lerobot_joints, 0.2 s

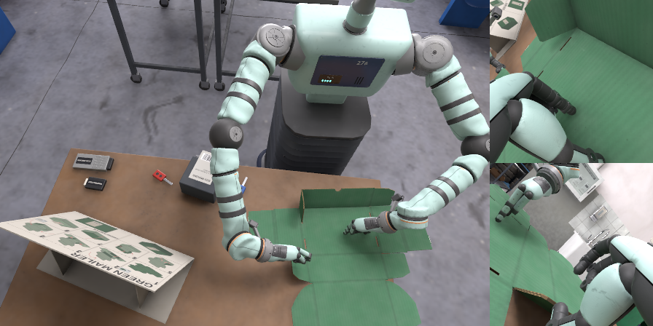R joints 80 40 -110 48 3 67 41, 589 -123 58, 8 52 -85, 12 84 53, 25, tips 14 14 90, 13 66 91, 5 36 62. L joints 61 44 -67 86 111 -57 -32, 480 75 15, 0 -1 -100, -4 100 -1, 36, tips 13 -4 105, 12 -69 108, 5 -38 53. Torso joints 252. Base. Camera 849 -314 1023, -52 2 -86, -3 100 4
{"right_j1.pos": 79.6, "right_j2.pos": 40.2, "right_j3.pos": -109.8, "right_j4.pos": 47.8, "right_j5.pos": 3.4, "right_j6.pos": 67.1, "right_j7.pos": 40.7, "right_grip.pos": 30, "right_thumb_x.pos": 13.8, "right_thumb_y.pos": 13.9, "right_thumb_z.pos": 90.0, "right_index_x.pos": 13.2, "right_index_y.pos": 65.7, "right_index_z.pos": 91.4, "right_middle_x.pos": 5.4, "right_middle_y.pos": 36.4, "right_middle_z.pos": 62.2, "left_j1.pos": 60.7, "left_j2.pos": 44.3, "left_j3.pos": -67.1, "left_j4.pos": 86.5, "left_j5.pos": 110.9, "left_j6.pos": -57.4, "left_j7.pos": -31.5, "left_grip.pos": 45, "left_thumb_x.pos": 12.6, "left_thumb_y.pos": -4.4, "left_thumb_z.pos": 105.5, "left_index_x.pos": 11.6, "left_index_y.pos": -69.0, "left_index_z.pos": 108.0, "left_middle_x.pos": 5.2, "left_middle_y.pos": -37.6, "left_middle_z.pos": 52.9, "t1.pos": 251.8, "forward.pos": 0.0, "left.pos": 0.0, "turn_left.pos": 0.0}

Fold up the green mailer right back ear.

{"right_j1.pos": 83.5, "right_j2.pos": 39.7, "right_j3.pos": -111.3, "right_j4.pos": 52.5, "right_j5.pos": 3.8, "right_j6.pos": 60.6, "right_j7.pos": 45.9, "right_grip.pos": 28, "right_thumb_x.pos": 17.0, "right_thumb_y.pos": 15.8, "right_thumb_z.pos": 91.0, "right_index_x.pos": 12.9, "right_index_y.pos": 65.7, "right_index_z.pos": 91.3, "right_middle_x.pos": 5.3, "right_middle_y.pos": 36.9, "right_middle_z.pos": 62.7, "left_j1.pos": 60.1, "left_j2.pos": 43.3, "left_j3.pos": -67.5, "left_j4.pos": 84.9, "left_j5.pos": 110.6, "left_j6.pos": -57.3, "left_j7.pos": -32.6, "left_grip.pos": 43, "left_thumb_x.pos": 12.9, "left_thumb_y.pos": -7.1, "left_thumb_z.pos": 105.7, "left_index_x.pos": 12.6, "left_index_y.pos": -72.9, "left_index_z.pos": 106.9, "left_middle_x.pos": 5.2, "left_middle_y.pos": -37.7, "left_middle_z.pos": 52.9, "t1.pos": 250.8, "forward.pos": 0.0, "left.pos": 0.0, "turn_left.pos": 0.0}
